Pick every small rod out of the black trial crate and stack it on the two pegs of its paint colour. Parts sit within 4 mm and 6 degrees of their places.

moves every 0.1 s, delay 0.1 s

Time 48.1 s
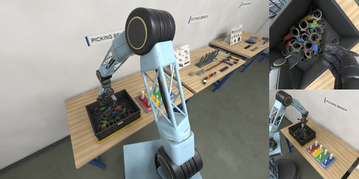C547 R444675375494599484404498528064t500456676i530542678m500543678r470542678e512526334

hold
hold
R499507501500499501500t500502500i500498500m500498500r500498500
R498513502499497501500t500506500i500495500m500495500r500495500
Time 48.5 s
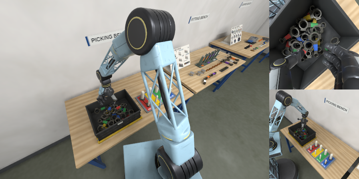C547 R444675375494599485404498528064t500455676i530543678m500543678r470543678e512525334

R498517503498496501500t500509500i500492500m500491500r500492500
R498517503499496501500t500511500i500490500m500489500r500490500
R498517501499497501500t500507500i500494500m500494500r500494500
R498517502499497501500t500508498i500496499m500497499
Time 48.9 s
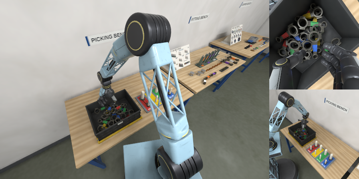C547 R443681376493598483403497524049t500463676i530535678m500535678r470535678e511529339

R498517503499496501500t500502500i500499500m500499500
R498516503499496501500t500503500i500496500m500496500r500496500
R498516501499497501500r500495500
R498517501499498501500t500504499i500499500m500499500r500498500
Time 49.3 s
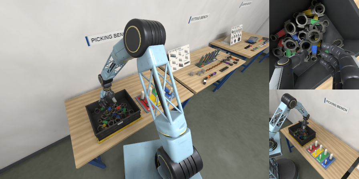C547 R442688377493598481402497518040t500468676i530531678m500531678r470532678e509534344

R499517500499498501500t500513497i500495499m500494499r500495499
R499517499t500501500i500501500m500500501r500500501
R499517498500499500500t500505499i500497500m500496500r500496500
R500515497t500494502i500500501m500501501r500500501
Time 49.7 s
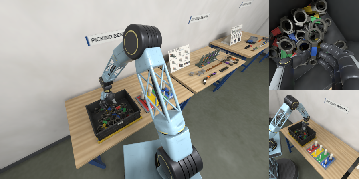C547 R441695377493598479401496516028t500476674i530528677m500527678r470527678e508539349

R500509498m500501500
Rt500493502r500501500
Rt500492503
Rt500491503
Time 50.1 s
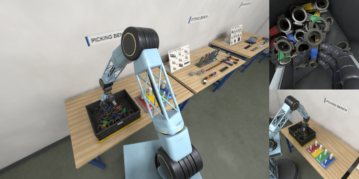C547 R441698377493598479401497515028t500476674i530528678m500528678r470527678e506541350

Rt500490503
Rt500489503
Rt500488504
Rt500487504
Rt500487504
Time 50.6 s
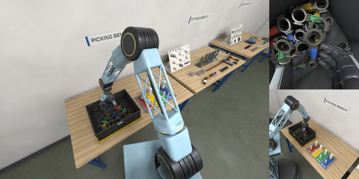C547 R441698377494598480401497515030t500474674i530528678m500528678r470527678e506541350

R502504499t500486504
R503494501t500486504
R504480502t500484504i500501500m500501500r500501500
R505461499500501501500t500484501i500504500m500504500r500505500
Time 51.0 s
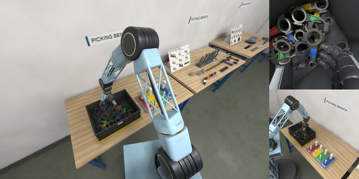C547 R441697377494598479401497515036t500469677i530528678m500528678r470527678e507540350

R505449496501503500500t500496499i500508500m500508500r500508500
R505453494503508498500t500499498i500510500m500510500r500510500
R504466495504512497500t500498498i500511500m500511500r500511500
R502481497503509498500i500508500
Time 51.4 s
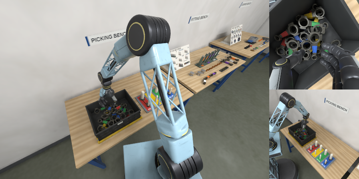C547 R443680376493598482402497520054t500458677i530535678m500535678r470535678e512529339

R502493499501504499500r500505500
hold
Rm500501500
hold
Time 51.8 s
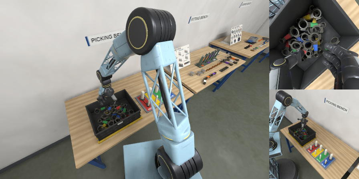C547 R444675375493599485404498529064t500455676i530542678m500542678r470542678e513525334

hold
hold
R497510500499497501500t500504500i500496500m500496500r500496500
R494522501497495502500t500505500i500495500m500495500r500495500
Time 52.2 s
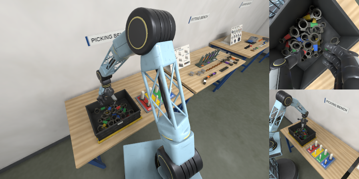C547 R444676376493599485404498528064t500455676i530542678m500542678r470542678e513525334

R491534501496493502500t500505500i500495500m500495500r500495500
R490538501496492503500t500505500i500496500m500495500r500495500
R492536499497493503500t500506499i500497499m500497499r500497499e490526526
R495532499498495502500t500501500i500498500m500498500r500499500e491521520
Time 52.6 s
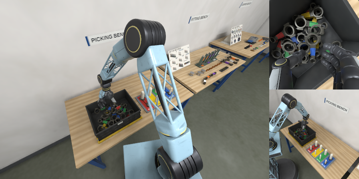C547 R440689376492597479402496518053t500460676i530537678m500536678r470536678e510534344

R497525497499498501500t500503500i500498500m500498500r500498500e492516513
R498519496t500501500i500499500m500500501r500499500e494511509
R500510498m500501500e497505504
R500504499m500501500e499502501
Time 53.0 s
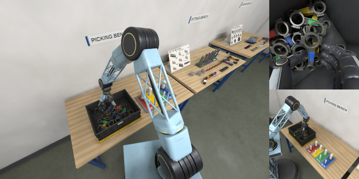C547 R439699374492597477401495515049t500463676i530535678m500535678r470535678e506541351

Rr500501500
Rt500499500
Ri500501500
hold
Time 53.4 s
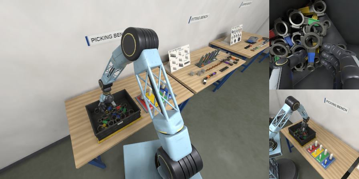C547 R439699374492597477401495516050t500463676i530535678m500536678r470535678e506541351

hold
hold
hold
hold
Rt500501500i500499500m500498500r500499500
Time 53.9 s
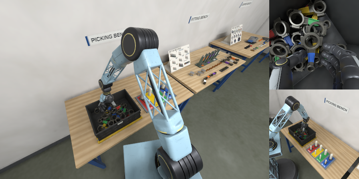C547 R439699374491597477401495516050t500462676i530535678m500536678r470535678e506541351

Rt500505500i500495500m500495500r500495500
Rm500494500
Rt500499500i500495500m500494500r500495500
Rt500498500i500500501m500494500r500495500
Ri500501500m500494500r500495500
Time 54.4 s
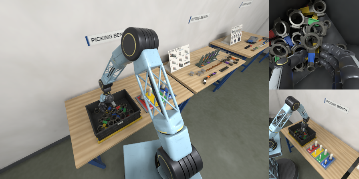C547 R439699374491597477401495516042t500465676i530532678m500530678r470531678e506541351

Rm500494500r500495500
Rm500494500r500501500
Rm500494500r500501500
Rm500494500
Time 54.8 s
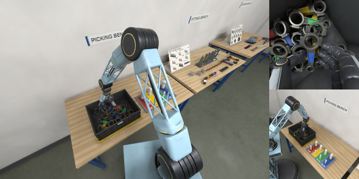C547 R439699374491597477401495516037t500463676i530532678m500523678r470527678e506541351

Rm500494500
Rm500499500
Rt500507499i500496499m500497498r500497499
Rt500516496i500492498m500492497r500492498
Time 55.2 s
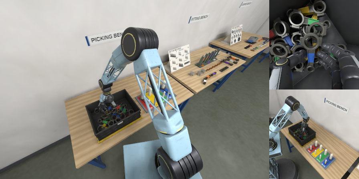C547 R439699374491597477401495516033t500463676i530532678m500519679r470528678e506541351

Rt500524492i500487497m500487495r500487496
Rt500524492i500487497m500487495r500488497
R499499500t500523492i500483495m500489496r500490497
R499492500i500483496m500487496
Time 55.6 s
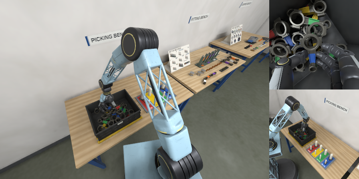C547 R439699374492597477401495516020t500471674i530529678m500514677r470517675e506541351

R499483499i500483495m500486495
R501471499501500500500t500522493r500494499
R503461498502500499500t500519494i500485496m500488495r500495499
R504453498504500498500t500522492i500484495m500486494r500493498
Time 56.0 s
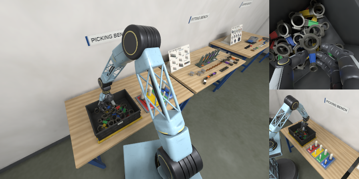C547 R439693374492597478401495515019t500471674i530528678m500513677r470517675e508538348

R505451497505500498500
R505457497505499498500
R504468497504499498500t500522492
R502483499
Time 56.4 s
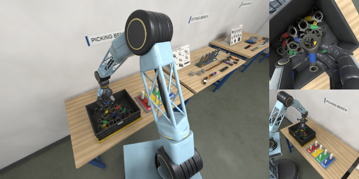C547 R441675373494599484401496515019t500471675i530528678m500513677r470516676e512526335

R501493500
hold
hold
hold
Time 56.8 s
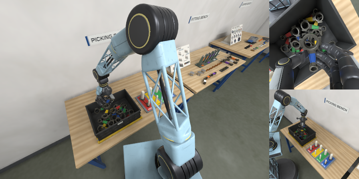C547 R442670373495599486401497514019t500471675i530528678m500513677r470516676e513523331

R510499505501504500500
R522499511501509500500
R538498518502514500500
R548498523503517499500
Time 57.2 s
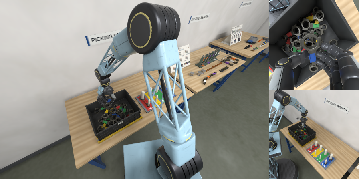C547 R446671375494599487402497520019t500471675i530528678m500513677r470516676e515523331

R556498526504520499500
R558499527504522499500
R559499528503525499500
R559500529503528498500
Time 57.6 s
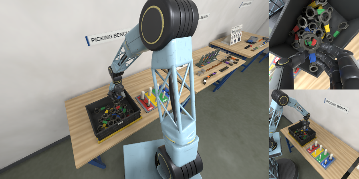C547 R467670386492600494411496546019t500471675i530528678m500513677r470516676e523519327

R559500529503530498500
R558500528503531498500
R558500528502532498500
R558501528502533498500
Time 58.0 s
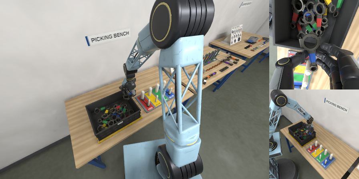C547 R491671398493600501438495578019t500471675i530528678m500513677r470516676e529517326

R558501529502533497500
R559501529502532497500
R558500529501532497500
R558500529501532497500
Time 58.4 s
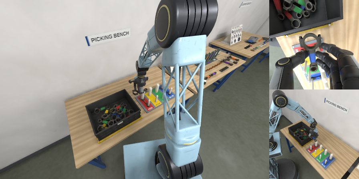C547 R515672410497600505479494598019t500471675i530528678m500513677r470516676e532518329

R557501529501532497500t500521493r500492497e496510517
R557501529501532496500
R557501529500532496500
R558501529500532497500
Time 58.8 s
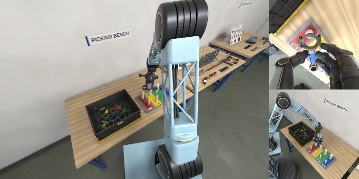C547 R538673422503600506525493597019t500471675i530528678m500513677r470516676e532522336

R559500530500532497500
R558500530500532497500
R556502530499531497500
R556504529499529498500
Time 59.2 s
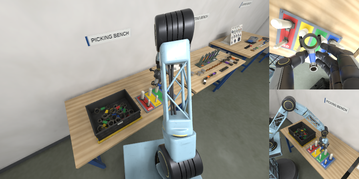C547 R562673434509600502565493575019t500471675i530528678m500513677r470516676e533530347

R553507527500524498500
R548510524500519498500
R539512519500512499500
R531513515500508500500
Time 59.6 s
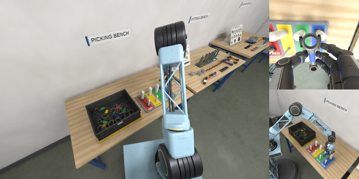C547 R584676445511599496588492548019t500471675i530528678m500513677r470516676e538542360

R518508508
R507502503501501499500
hold
hold
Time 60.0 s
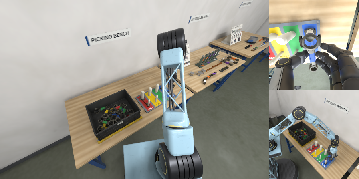C547 R593680449511599495591492541019t500471675i530528678m500513677r470516676e542548366

hold
hold
hold
R498503502502499501500
R496509504503498501500
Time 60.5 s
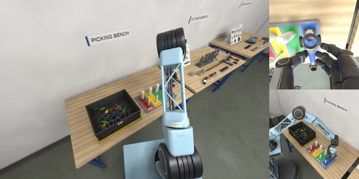C547 R593680449512599496591491541019t500471675i530528678m500513677r470516676e542548366

R496513503
R497515501
R499516500
R500519500
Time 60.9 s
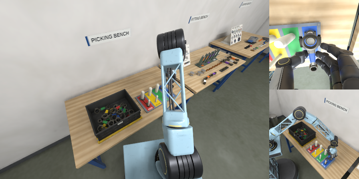C547 R592685451511599498590491542019t500471675i530528678m500513677r470516676e542549367

R500526500
R499532500
R499535500501500500500
R499534500
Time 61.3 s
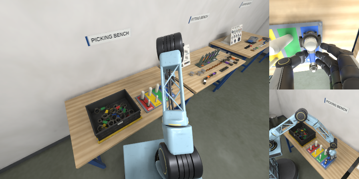C547 R592696451511599498590491542019t500470675i530528678m500513677r470516675e543555371

R499528500i500485496m500486494r500492496
R500520501t500516495i500489497m500489495r500494497
R500511501t500506499i500496499m500496499r500498499
Rt500499500i500501500m500501500r500500501
